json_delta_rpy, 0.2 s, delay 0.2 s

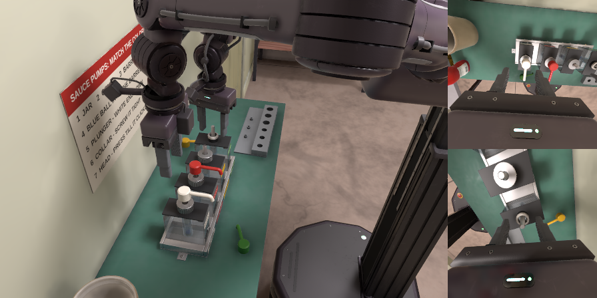R 471 55 883, 0 1 -100, 97 -24 -1, 51. L 484 320 993, 0 0 -100, 0 -100 0, 51. Base. Camera 276 792 1434, 17 -76 -63, -98 -22 0

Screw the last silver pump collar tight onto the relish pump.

{"right": {"position": {"x": 1.3, "y": -11.6, "z": 23.4}, "rotation": {"roll": -0.5, "pitch": -0.1, "yaw": -1.5}}}
